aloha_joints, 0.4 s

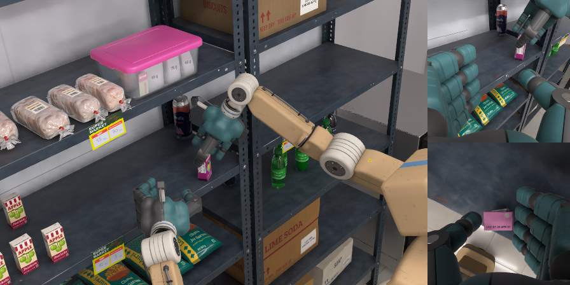R joints 99 7 31 24 -94 87, 779 13 1343, 44 22 -87, 45 -89 0, 51, tips 0 -41 180, 43 36 184, 14 36 184, -14 36 184, -43 36 184. L joints 36 63 105 94 -51 77, 647 262 1378, 72 -67 -19, -68 -73 1, 64, tips 0 46 180, 43 -44 183, 14 -44 183, -14 -44 183, -43 -44 183. Torso joints 589. Camera -362 987 2299, 64 -57 -52, -69 -72 -6
[0.631, 1.094, 1.827, 1.634, -0.885, 1.339, 0.41, 0.000, 0.046, 0.180, 0.043, -0.044, 0.183, 0.014, -0.044, 0.183, -0.014, -0.044, 0.183, -0.043, -0.044, 0.183, 1.734, 0.131, 0.534, 0.419, -1.644, 1.523, 0.33, 0.000, -0.041, 0.180, 0.043, 0.036, 0.184, 0.014, 0.036, 0.184, -0.014, 0.036, 0.184, -0.043, 0.036, 0.184, 0.589]

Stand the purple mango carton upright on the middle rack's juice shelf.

[0.631, 1.094, 1.827, 1.635, -0.885, 1.339, 0.41, 0.000, 0.046, 0.180, 0.043, -0.044, 0.183, 0.014, -0.044, 0.183, -0.014, -0.044, 0.183, -0.043, -0.044, 0.183, 1.733, 0.131, 0.535, 0.419, -1.644, 1.523, 0.16, 0.000, -0.024, 0.177, 0.043, 0.027, 0.182, 0.014, 0.027, 0.182, -0.014, 0.027, 0.182, -0.043, 0.027, 0.182, 0.589]
